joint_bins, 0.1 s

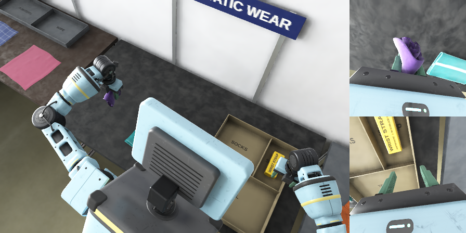R joints 140 49 -97 96 101 -94 42, 546 -279 129, 1 -1 -100, 9 -100 1, 64. L joints 138 84 -92 94 -88 103 19, 445 552 122, 0 1 -100, 14 -99 -1, 24. Torso joints 311. Base. Camera 2 -144 1184, 42 31 -85, 60 -80 0

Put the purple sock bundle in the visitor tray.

128 128 128 128 128 128 128 149 126 122 130 137 130 125 141 48 128 128 128 128
